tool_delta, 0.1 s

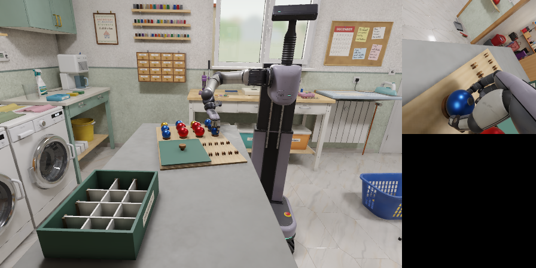R 86 392 1164, 0 100 0, 36 0 -93, 28, tips 12 11 105, 12 66 105, 5 37 58, -8 34 52. Base. Camera 1315, 1 34 94, 100 -2 0

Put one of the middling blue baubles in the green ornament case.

R500500492500500500485t500504499i500496500m500500500r500500499 B500500500
